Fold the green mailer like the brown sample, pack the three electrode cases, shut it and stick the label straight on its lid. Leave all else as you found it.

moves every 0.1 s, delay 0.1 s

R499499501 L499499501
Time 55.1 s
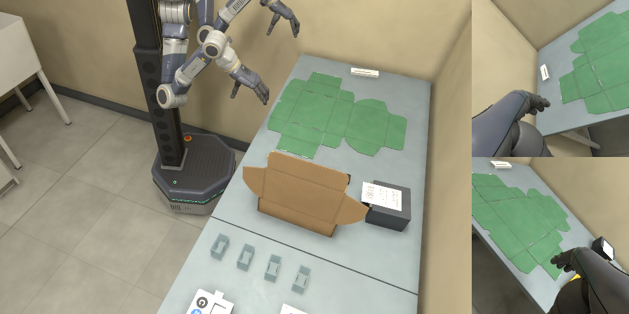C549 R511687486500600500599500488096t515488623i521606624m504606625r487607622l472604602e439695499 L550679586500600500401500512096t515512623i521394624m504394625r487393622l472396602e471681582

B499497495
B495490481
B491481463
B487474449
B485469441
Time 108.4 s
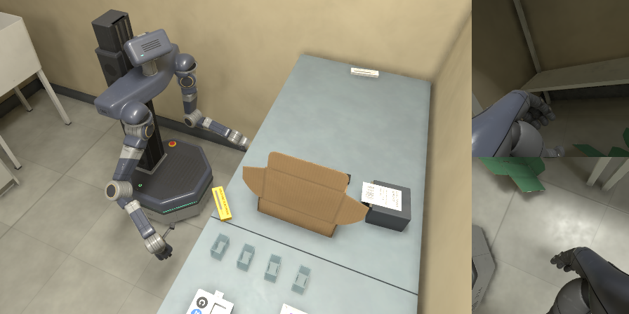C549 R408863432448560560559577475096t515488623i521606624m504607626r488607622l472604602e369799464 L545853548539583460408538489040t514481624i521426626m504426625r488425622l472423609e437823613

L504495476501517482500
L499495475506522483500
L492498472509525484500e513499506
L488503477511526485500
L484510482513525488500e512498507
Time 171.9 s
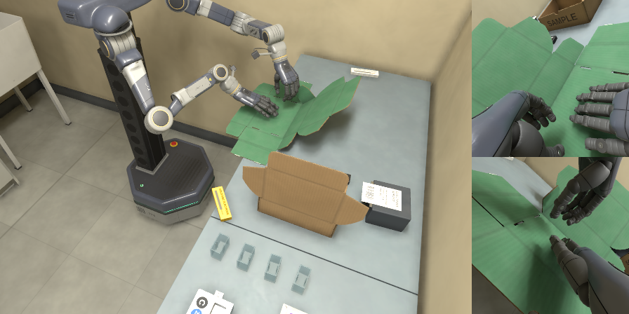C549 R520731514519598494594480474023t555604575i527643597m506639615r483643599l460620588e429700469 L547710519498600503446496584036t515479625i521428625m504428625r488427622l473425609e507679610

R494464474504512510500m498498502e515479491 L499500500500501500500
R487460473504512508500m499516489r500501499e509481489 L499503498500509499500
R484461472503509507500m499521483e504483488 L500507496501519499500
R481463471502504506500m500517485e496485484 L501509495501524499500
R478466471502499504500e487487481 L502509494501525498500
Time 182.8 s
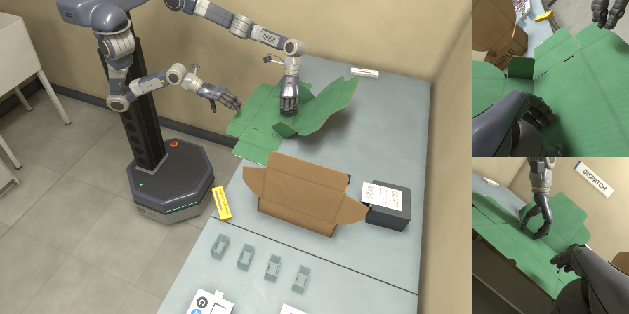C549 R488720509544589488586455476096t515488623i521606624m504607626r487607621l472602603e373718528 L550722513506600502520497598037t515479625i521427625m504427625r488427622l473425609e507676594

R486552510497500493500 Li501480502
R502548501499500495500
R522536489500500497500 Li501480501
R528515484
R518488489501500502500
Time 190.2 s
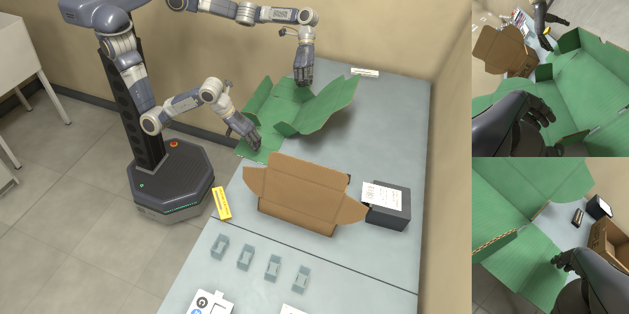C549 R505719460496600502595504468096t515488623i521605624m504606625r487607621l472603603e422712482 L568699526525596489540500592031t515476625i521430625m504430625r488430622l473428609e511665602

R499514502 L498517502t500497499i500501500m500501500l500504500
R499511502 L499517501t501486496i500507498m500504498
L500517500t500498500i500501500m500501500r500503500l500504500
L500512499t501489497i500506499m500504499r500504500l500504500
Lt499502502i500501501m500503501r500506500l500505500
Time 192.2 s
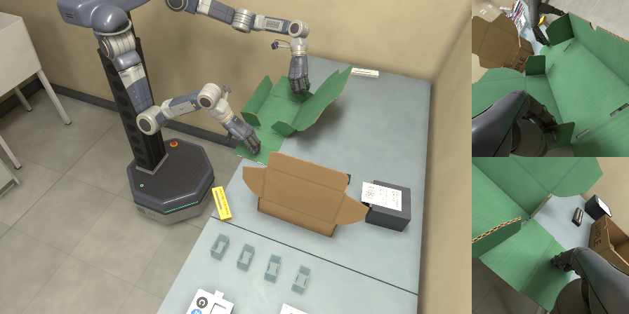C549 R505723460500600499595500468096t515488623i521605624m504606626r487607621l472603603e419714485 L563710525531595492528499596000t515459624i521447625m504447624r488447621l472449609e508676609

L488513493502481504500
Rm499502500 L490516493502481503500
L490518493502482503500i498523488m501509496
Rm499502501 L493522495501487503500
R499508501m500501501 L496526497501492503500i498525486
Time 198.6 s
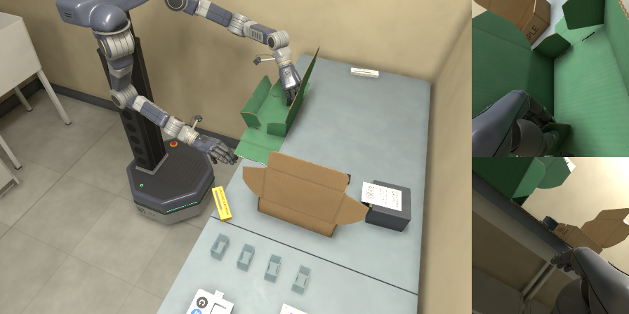C549 R489746461554579470569438461096t515487623i521605624m504607626r487607621l472603603e382720530 L557716521532595504490499600000t515458623i520445625m505448624r488451621l477452608e505682611

R509468495495500492500
R505460498494500490500
R504461499494500490500
R507465504
R508470509m501501499
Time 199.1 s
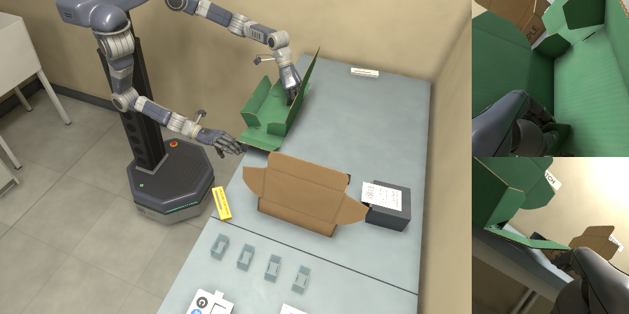C549 R495729459564568464559426467096t515487623i521605624m503606626r487607621l472603603e382720526 L557716521532595504490499599000t515457623i520445625m505448624r488451621l477452608e505682610

R509471512501500501500
R512471519502500503500i501502499
R513472523502500505500
R515474526503500506500
R515477525504499506500i501502499e510505482
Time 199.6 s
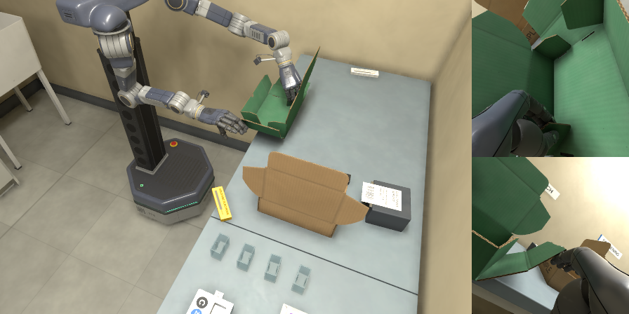C549 R499712468562570465561429466096t515488623i521605624m504607625r487607621l472603603e390720533 L557716521531595504490499599000t515457623i520445625m505448624r488451621l477452608e505682610

R511484518504496506500e501510457
R507491512504492507500e494509431
R506495510504491507500e493502417
R507494510503492507500
R509497513503496507500
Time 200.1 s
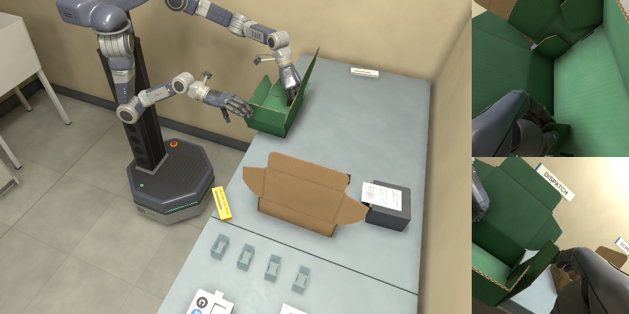C549 R502703479556579475572439468096t515488623i521606623m504607625r487607621l472603603e391723506 L557716521532595504490499600000t515457623i520445625m505448624r488451621l477452608e505682611

R516498519502500505500i500498500
R524509518500509501500i500497501
R531519514498517496500i500496501
R531514506499514497500i500495502
R527501496501505501500i500494502
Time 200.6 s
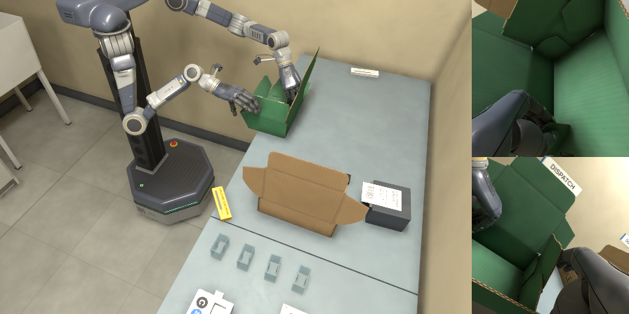C549 R511706488549582471571442459096t515488623i521604624m504607625r487607621l472603603e404719490 L557716521532595504490499600000t515457623i520445625m505448624r488451621l477452608e505682611

R524495490503499505500i501494502
R523495488504498506500i501495502e528482476
R518496492503499504500t500501501
R509499497502499502500i502499500
Ri502501499
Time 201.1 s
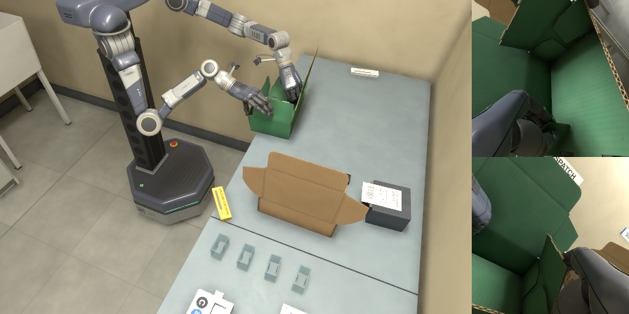C549 R522703484543586472572448454096t514486622i519595627m504607625r487607621l472603603e420711479 L557716521531595504490499599000t515457623i520445626m505448624r488451620l477452608e505682610

Rt501503501i503504499
Ri503504499
Rt501503501
hold
Rt501502501i503501500
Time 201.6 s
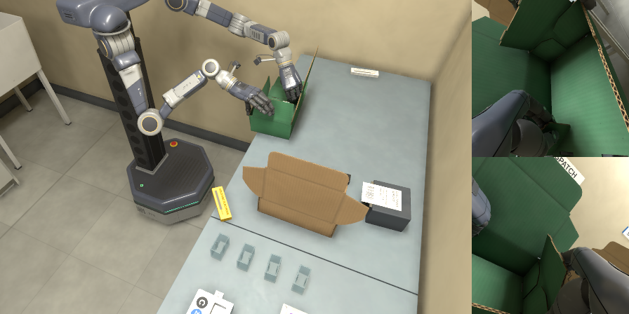C549 R522703484543586473572449453096t515488623i520597626m504607625r487607621l472603603e420711479 L557716521531595504490499599000t515457623i520445626m505448624r488451620l477452608e505682610

hold
Rt501501500
Rt501500500
R505503500500495501500
R509503498500489502500
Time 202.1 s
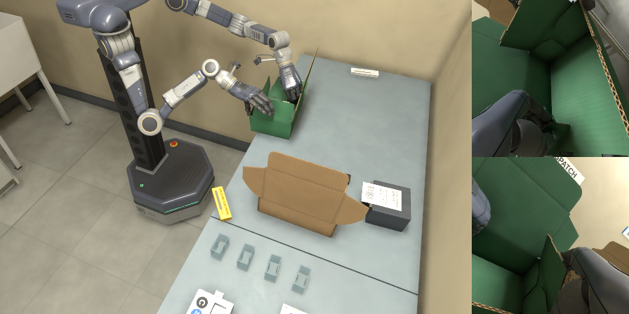C549 R522703484543586472572449453096t515489623i521598626m504607625r487607621l472603603e420711479 L557716521531595504490499599000t515457623i520445626m505448624r488451620l477452608e505682610

R511503498501485502500t501500500
R511503499501484501500
R509503501501483502500
R508504503501483503500t500502501
R507505504501485504500t499503501
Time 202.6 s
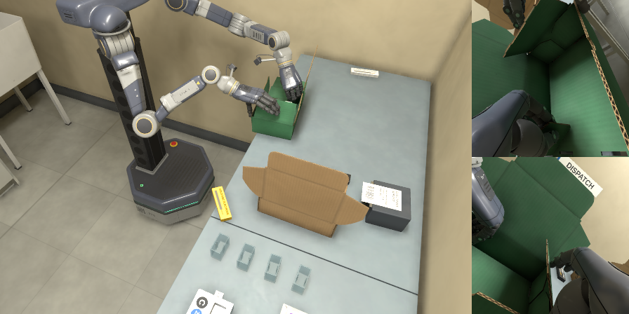C549 R526703484546587484583451472096t516486622i521598626m504607625r487607621l472603603e417709474 L557717521531595504490499599000t515457623i520445626m505448624r488451620l476452608e505682610

R507506504502486507500t499504501i502500500e502485481
R506506503502489507500e504485483
Rt499505501i502499500
Ri502498501
R502504500500499501500t499504502i502497501
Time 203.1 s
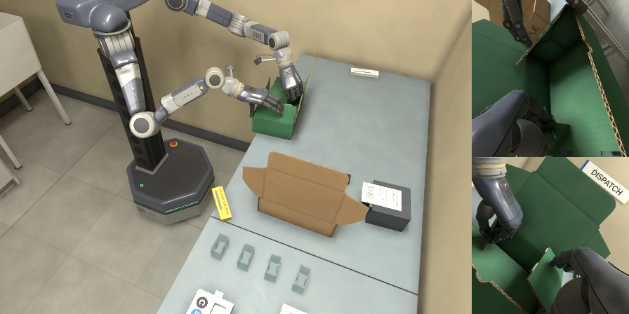C549 R528704486540591495590459488096t515487622i521599626m504607625r487607621l472603603e418704467 L557717521531595504490499599000t515457623i520445626m505448624r488451620l476452608e505682610

Rt500504502i501497501
hold
hold
hold
R504504499496497503500i501498500
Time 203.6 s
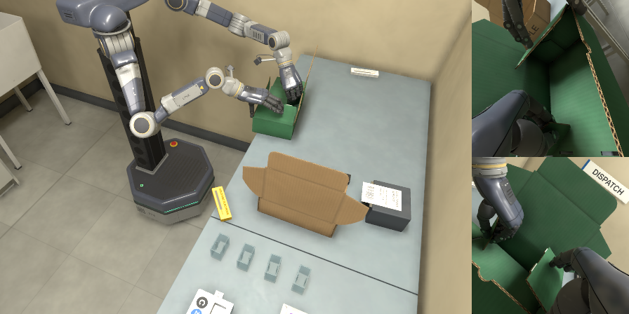C549 R528705486540591495591460488096t515489623i521598626m504607625r487607621l472603603e418703467 L557717521531595504490499599000t515457623i520445626m505448624r488451620l476452608e505682610

R507505499492496506500
R507506499492496509500
R506507501494496510500i501498501
R506508501495496511500t498502500i500498501
R506509501496497512500
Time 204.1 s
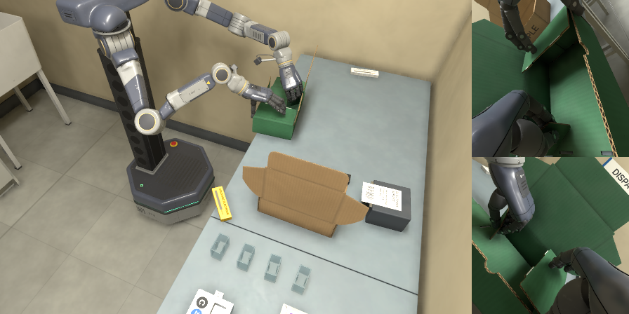C549 R530706486527595485596473499096t517488623i521595627m504607625r487607621l472603603e426696463 L557717521531595504490499599000t515457623i520445626m505448624r488451620l476451608e505682610

R505510501498497513500t497502500i501501499
R504510500499496512500i501503499
R499507497501492508500
R494505494503488504500i501501500
R493505491503487503500m500498501
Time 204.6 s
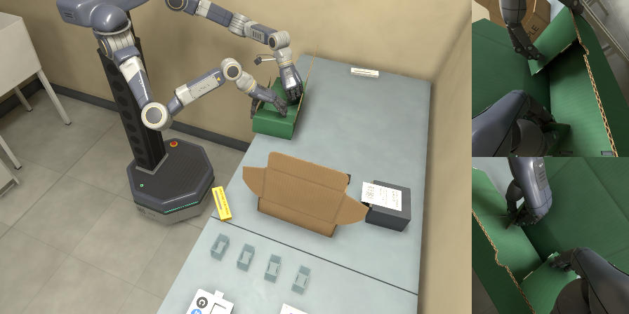C549 R529709487513598485599488508096t515489623i521599626m504608624r487607621l472603603e432691462 L557716521531595504490499600000t515457623i520445626m505448624r488451620l476451608e505682610

R494505491504487504500i501497501
R496504490504487503500t501499500i500497501e493494491
R499504489504486503500t501505502i500493502m500492501r500495500l500496502
R502504488505484505500i499497500r500491500l500495503
R505504488505483506500t500521503i499494501m500493501
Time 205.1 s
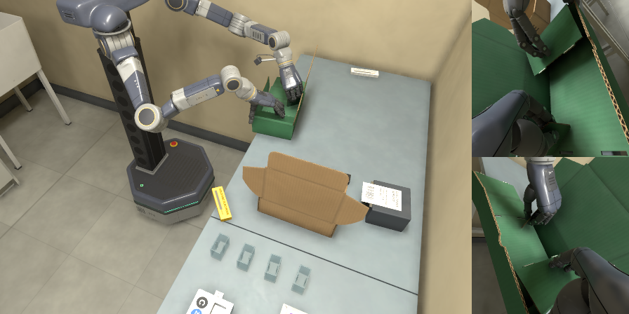C549 R527709483511599495594492534096t515491624i522596627m504607625r487605621l473600605e428688458 L557716521531595504490499599000t515457623i520445626m505448624r488451620l476451608e505682610

R506505489504482506500t501536501i499488501m500491501
R506506490503481505500t501538498i499485501m500491501r500496501
R505507491501480504500t502530496i499485500m500491501r500496501l500499500
R503507492499480504500t499487498i500496497m500483499r500483500l500490503
R503507494498480503500t499479498i501499497m500485498
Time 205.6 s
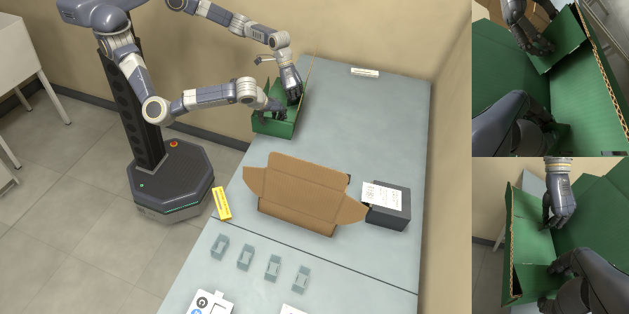C549 R529710479503600502576497565045t516529625i520584628m504594626r488597622l472597606e436681458 L557716521531595504490499599000t515457623i520445626m505448624r488451620l476451608e505682610

R503508494497480503500t499477499i501500497r500489500l500491502
R502509495497481503500t500493499i500501499m500493499r500493500
R502509496498482503500t500501500i500500501m500495500r500495500
R502507497499489502500
R501504498499497501500t500502501
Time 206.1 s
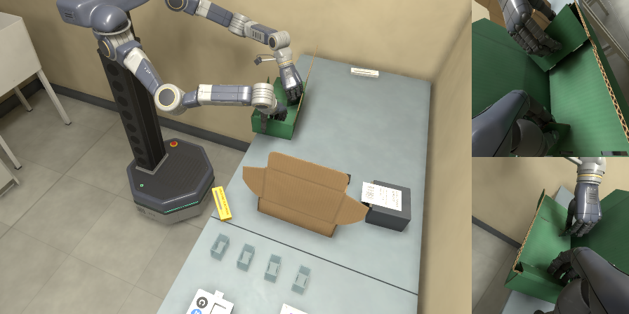C549 R530713478498600498548502588058t515510624i521583625m504581624r487582621l472586609e447673463 L557716521530595504490499599000t515457623i520445626m505448624r488451620l476451608e505682610

Rm499498501
Rm499499501r500500501
hold
Rm500500501r501501500
R501504499t500505500i500495500m500499500r500499500l500493500
R502506500499499501500t500512500i500488500r500499500l500487500
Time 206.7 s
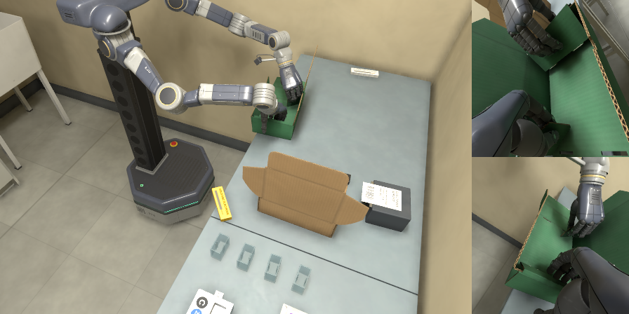C549 R530713477498600497548503588056t515511625i521583626m503581626r487582622l472586609e448672463 L557716521530595504490499599000t515457623i520445626m505448624r488451620l476451608e505682610

R503509501497498502500r500499500l500494500
R503510501497498502500t500503499i500500499m501498499l500499500
R503509501498499502500t500500499i500502499r500499500
R503509502498499501500t500505499i500496500m500492500l500497500
R503509502497498501500i500494500m500493500l500494500
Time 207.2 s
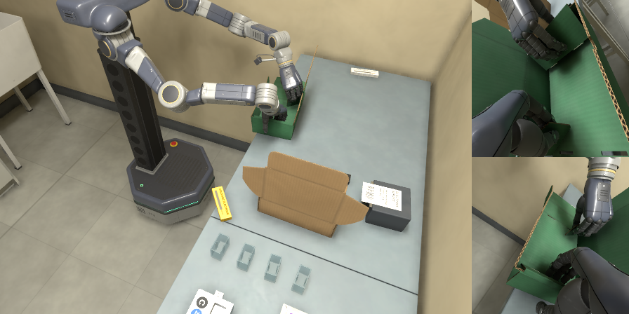C549 R531717479496600493545508589043t515520624i521577625m504579625r488581622l472577609e450672466 L557716521530595504490499599000t515457623i520445626m505448624r488451620l476451608e505682610

R503509502497498502500r500499500
R503509502498498502500t500503500i500497500m500496500l500495500
R503510502498498501500t500503500i500497500r500499500
R502509501t500504499m500497500
R501507498504500498500t501507499i500496499m500497500r500499500l500498500
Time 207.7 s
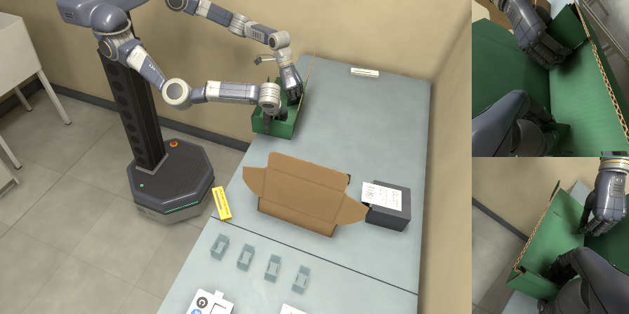C549 R532720480495599489541512590031t515525624i521570625m504572625r488580622l472570609e452672468 L557716521530595504490499599000t515457623i520445626m505448624r488451620l476451608e505682610

R500505496510500496500t501509498m500497500r500498500l500498500
R499504494513500494500t501510498i500496499
R499504494513500494500t501510498i500495500m500496500r500498500l500499500
R499503494513500494500i499494499m500495499r500498499
R499502494512500494500t501509498i499493499m500494499r500498499l501498500
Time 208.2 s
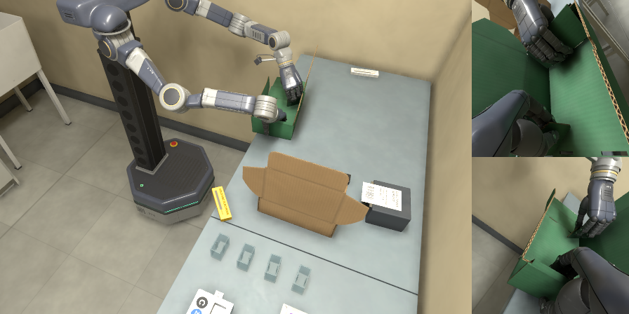C549 R531722479503600507541492591025t515529623i521568625m504570626r488577622l472569609e449676467 L557716521530595504490499599000t515457623i520445626m505448624r488451620l476451608e505682610

R499502494512501495500t501510498i499492498m500493498r500498500
R500502493511501495500t501510498i500491498
R500502494509501495500t502511498i500491498m500493498r500498500
Rt502511497i500490497m500492497r500498500
R501503497497501502500t502512496r500498500e498497496
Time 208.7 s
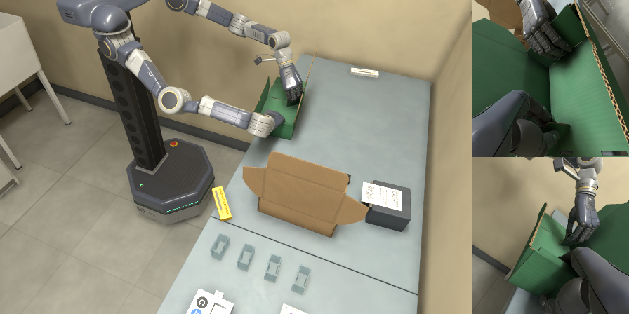C549 R531722478511596525539472588020t515532623i521566625m504568626r488574621l472571609e448677467 L557716521530595504490499600000t515457623i520445626m505448624r488451620l476451608e505682610

R502504498489501506500t502514496i500490497r500498500l500496499
R502505499485501507500t502514496i500489497m501492498r500497500l500496499
R502507500484501508500
R502510500484501509500t501515495i499488497m501492498r500497500l499497500
R502511500486501508500t501517494m500492498r500497500 L498520501
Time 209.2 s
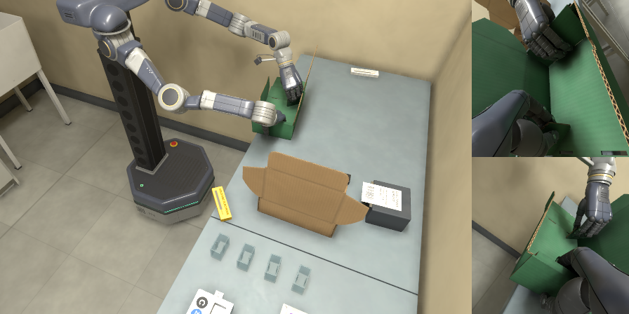C549 R531722478502600505541495591015t516535623i521564624m504566625r488571621l473567608e449674466 L557716521530595504490499599000t515457623i520445626m505448624r488451620l476451609e505682610

R501508498491501505500t502519493i499489497l500499501 L498512500e501497498
R499506497t502520492r500497499 L498505500
R496505498499502501500t502522491r500497499l501499500 L498504499502502504500
R492505500499504501500 L497504499501504503500
R489505502499505501500t503523490i500489496m500493498r500498500l500498500 L495504499501504503500
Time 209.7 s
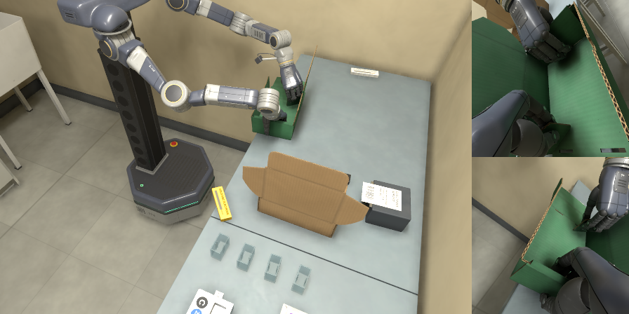C549 R531722478496600491542510590013t515535623i521561624m504563624r488566621l473565609e450673466 L557716521529596506492497600000t515457623i520445626m505448624r488451621l476450609e506680610

R488505504500505501500t504525489i500487496m501491498 L494505500501504502500
R488505505500505501500t504526489r500498500 L495505500501504502500t505464479l497500500
R489505505500504501500t504527488i499487496r500498500l500498500 L495507500501504503500
R493505503500503501500t504529487i499486495m500491497r500497500 L497515501
Rt504531486l500498499 L497522501
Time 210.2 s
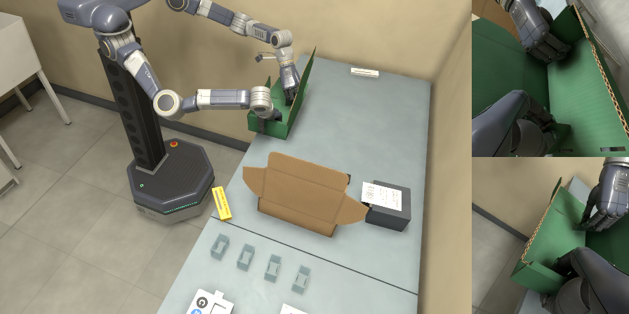C549 R526722480495599491549510587011t515535623i521560624m505562624r488565621l473564609e443678462 L556716521529596503500497600000t515458623i521445626m505447624r488451621l476450609e506680610

R497505501500500501500t505531485i499485495m500490497r500497499l500497499 L498523501
Rt505532484m500490496r500496499
Rt505532484i499484494l501498500
Rt505533483i499484493m501490496 L498522502503500504500
Rt506534482i499483493r501496499
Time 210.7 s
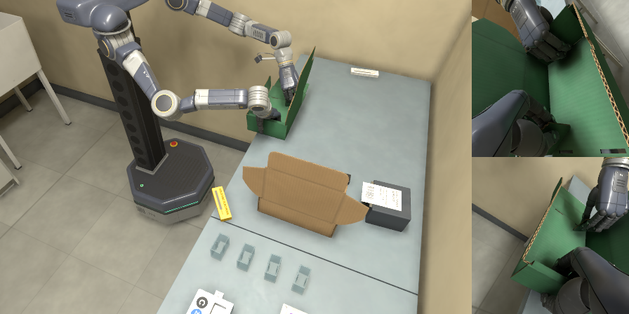C549 R526722480495599491550510586009t514536623i520559624m504561624r487563621l473562609e443679462 L556717520531595501500499600000t515458623i520445626m505448624r488451621l476451608e505681611

R499505501
Rt504525489i500488496m500493498r500497499l500499500
R501504502500499501500t501507498i501497499m500498499r500499500
R502503502499498502500t500499500i500501500m500501500r500501500l500501500
R503502502499498502500t500499500i500502500m500502500r500503500l500503500
R504502502499498501500t500499499i500503500m500503500r500504500l500505500
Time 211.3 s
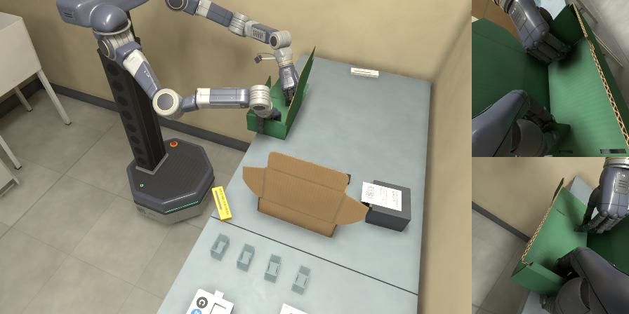C549 R526722481494599490548512587015t514532624i520561624m504562624r488564621l472563609e444678463 L556717520530595502500498600000t515458623i520445625m505448624r488451621l476451608e505681610

R504500502499497500500t500497499i500504500m500505500r500505500l500506500
R504499501499497500500t500494500i501509501m500508501r500505500l500508500
R505498501499497501500t500493501i501510501
R505498501501498500500t501498501i501504501m500497501r500496500l500495500
R502500498505499497500i500501500m500496500r500496500l500495500
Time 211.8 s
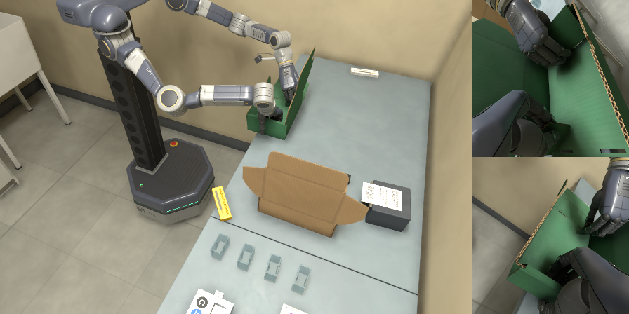C549 R527722482494599488543513589033t515524624i521571625m504571625r487570621l472572609e447675465 L556717520530595501500498600000t515458623i520445626m505448624r488451621l476451608e505681611

R499502495510500495500m500500499r500496500l500497500
R498502494512500494500t501518496i500492498m500498498
R498502494512500494500t503531489i500484496m500493497r500496499
R499502494512500494500t504539482i500480494m501489497r501494498
R500501497512500494500t504532484r501493498
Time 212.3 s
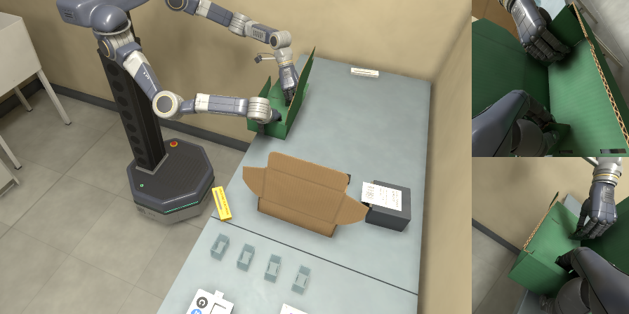C549 R527722479503600507543492590014t516535622i521564624m504565624r487566621l472568609e444679464 L556717520531595502500498600000t515458623i520445626m505448624r488451621l476451608e505681611

R500499499512500494500t503529486i499484494m500491497l500497500
R501498500511500495500i499484494m500491497r500494499
R501498499509500496500i499484494l501497499
R501499498506501497500t504529486m500493498l501496499
R501500499499502500500t504530485i499486494r500495499l501497500e495500496
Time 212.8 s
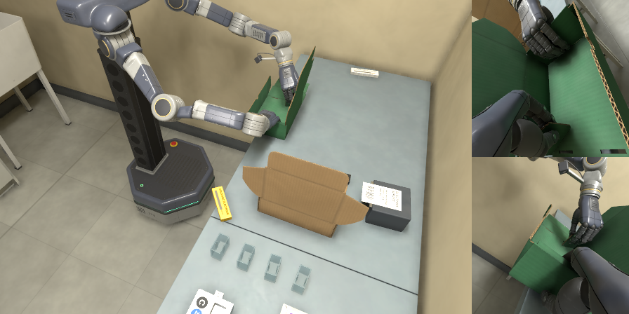C549 R526722479510597524540474588007t516538622i521559624m504560623r488561621l472568609e442682464 L556717520530595501500499600000t515458623i520445626m505448624r488451621l476451608e505681611

R502501501491503504500l500498500
R503503502487503506500t503528486l500498500
R503506503486502507500m501494497r501494498l500498500
R503508504485501508500t503529485i499483493m501490496
R503510503486500508500i499484494
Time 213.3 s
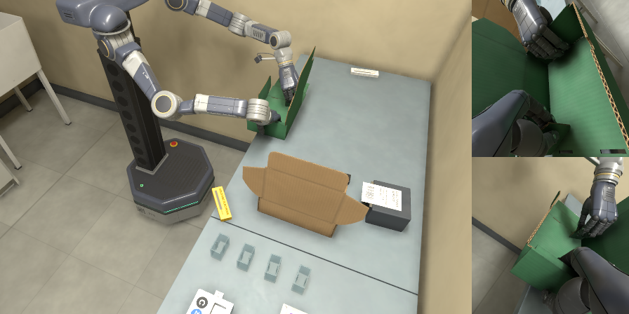C549 R526723478501600502543498590004t516540621i521558623m504560623r488560621l473565609e443679463 L556717520530595502500498600000t515458623i520445625m505448624r488451621l476451608e505681610

R502510502491500506500m500492498r500496499l500499500
Rt504531484i499486495m500494498l500499500
hold
hold
R501505500502501500500t502524489i499491496m500496498r500498500l500499500
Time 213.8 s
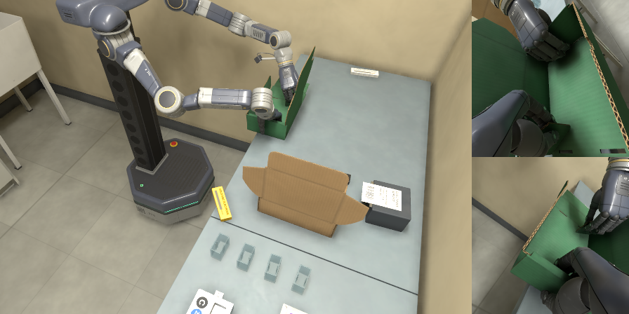C549 R526723479496599491542510590004t516539622i521557623m504558623r488558620l473563609e446676464 L556717520530595502500498600000t515458623i520445625m505448624r488451621l475451609e506681610

R501501500503501500500t500507498i500497499m500499500r500499500l500499500 L498520502
R501501500502500500500t500499500i500501500m500501500r500501500l500501500 L498514504502497503500
R501501500500500498500t500498500i500502500m500502500r500502500l500503500 L498507505502495501500
R503500499495500490500t500498499i500503500m500503500r500503500l500505500 L498502504502496502500
R504498498491499482500t500497499i500504500m500504500r500505500l500506500e475516488 L499498503
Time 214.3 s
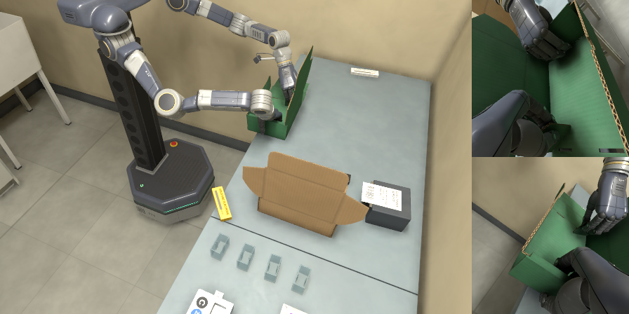C549 R528722479500600493543507590011t516534623i521559624m504560623r488561621l473565609e445677463 L556716521531595504496497600000t515457623i521445626m505447624r488449621l474450609e505682612

R504496498490499478500t499492500i500509501m500508501r500507500l500506500 L499497502
R504495499489499477500t499491501i500511501m500509501r500508500
R505496499489499477500t499492501i499511501m500509501r500505501l499502500
R505497499490498477500t500497501i499508501m500506501 L499500501500500501500
R506498498489498477500i500505501m500500501
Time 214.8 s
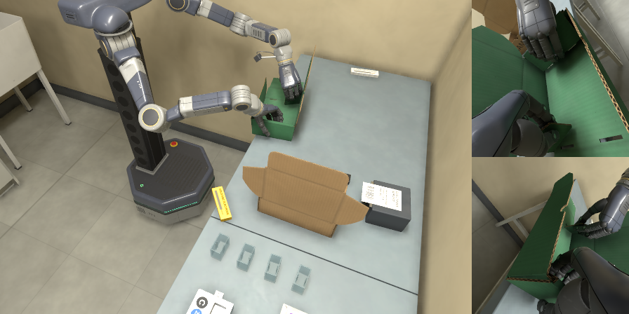C549 R533719477545585474543504590037t515523624i521575625m504574625r488570622l473571609e427691459 L555715522528596505495496600000t516457623i521445626m506447625r488449622l473450609e506681611

R506499498491499478500t501508499i500496500m500498500r500498500l500499500e477522508
R503501500499500484500i500493499e482518508 L499501501
R501504501507500490500t501506499i500493499
R500506500510500493500i500495499m500499500
R499506498510500494500t501504500
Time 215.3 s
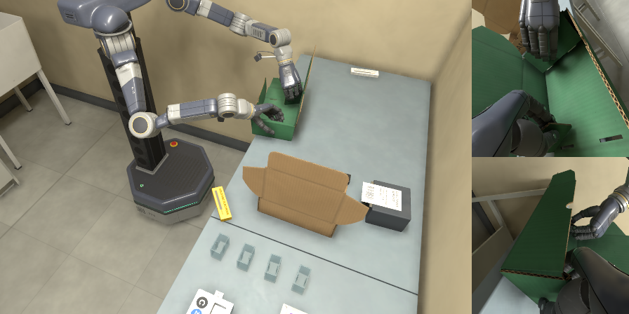C549 R535717476566571474543493590030t515527623i521572625m504572625r488569622l473571609e419699462 L555715522528596505495496600000t516457623i521445626m506447625r488449622l473450609e506681611

R498504498509500495500t501506499i500496499m500498499r500499500l500499500
R498502498508500496500t501507499i500495500
R498502498t501508498i500494499m500497499r500498500l500498500
R498503499500500501500t502508498i500494499m500497500r500497499
R499504501494500503500t503509498i500493499m500496500r500496499l500498500
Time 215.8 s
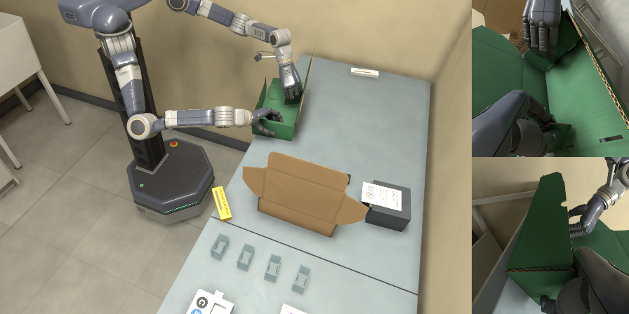C549 R535718475570569483542479588022t514532623i521569625m504570624r488569622l473569609e416703465 L555715522528596505495496600000t516457623i521445626m506447625r488449622l473450609e506681611

R500507502490500505500t503509498r500495499
R500510503488500507500t503510498i500494499m500496500l500498500 Lt504465479m499510494r501506497
R500514503488500507500t504511497i500493498m500496499l500498500
R500517503490500507500t504512497i499492498m500496499r501497499l500498500
R500520504491500506500t503513496i500493499r500498500
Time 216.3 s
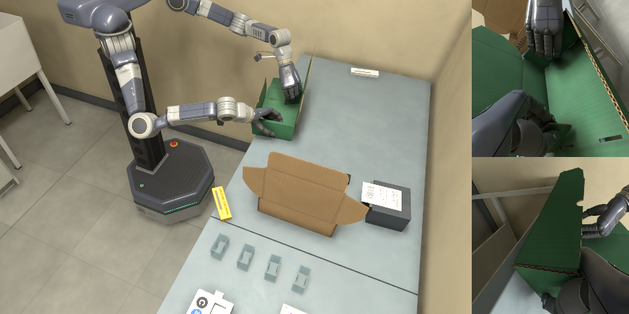C549 R535720474565570470543499590014t513536622i521565624m504566624r487565621l473567609e418700463 L555715522528596505495496600000t515457623i521445626m504447624r488449621l473450609e506681611

R500524505493500505500t503513495i500493498e503499501
R501527505t504513495m500496499
R501527505t505514495i500492498r500498499
R501526505496502501500t506515495i500492498r501497499
hold
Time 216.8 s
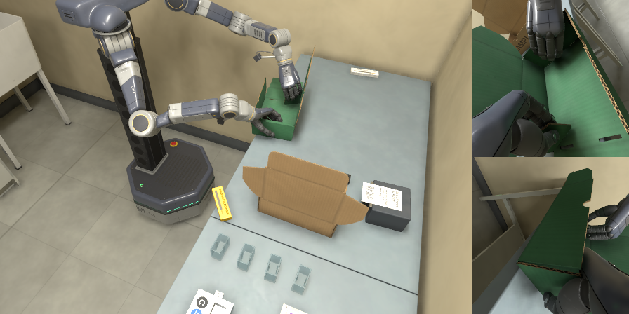C549 R534722474561572467542506591011t511538621i521564624m504565624r487564621l473566609e421697461 L555715522529596505495496600000t515457623i521445626m503447624r488449621l473450609e506681611

Rt506517494i500491498m500496499
Rt506517493i500491497
Rt507518493i500490497m501496499
R502524505t507519492m501495499
R502514502t507520491i500490496m501495498
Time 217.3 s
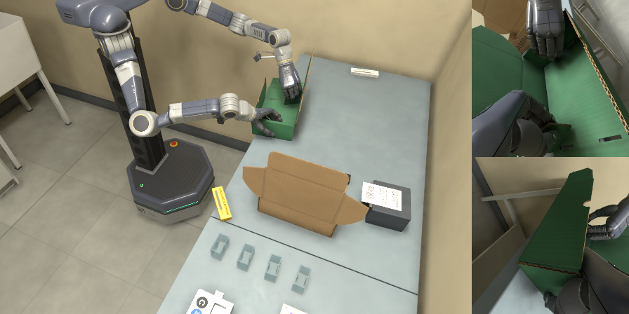C549 R534722474561573467542506591010t511539621i521563624m504564624r488564621l473566609e421697461 L555715522529596505495496600000t515457623i521445626m503447624r488449621l473450609e506681611

R501504500t507521490i500489496m500495498
R499502502496504498500t507522490 L501500501500502500500
R497502505497506499500i500488496m500494498r500497499 L501500502500503500500
R494502507498506499500t506522490i499487496r500496499 L501500502500504500500
R493502507498506499500t506522489i499486495m500493497 L500500502500505500500
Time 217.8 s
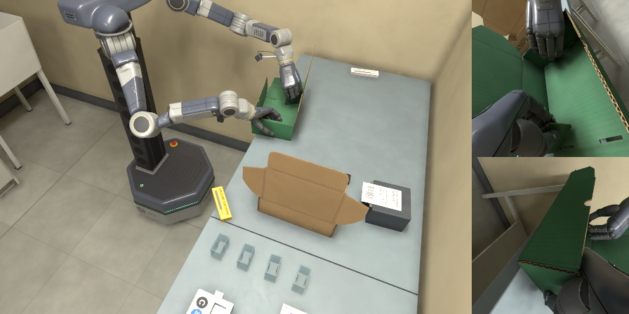C549 R534721475559572464545508589008t512541621i521564624m504565624r488564621l473566609e420697461 L556715522529596504498496600000t516457623i521445626m503447624r488450621l473450609e506681611

R493502507498506500500t506523488 L499500502500505500500
R493502507498506499500t506524488i500485495 L500500502500504501500t503465479r501505498
R494502506499506499500t506525487i500485494m500492497r500495499 L500500501500505501500
R494502506499506500500i499484494 L499500502499505499500e501498502
Rt507526486 L497500507498506493500
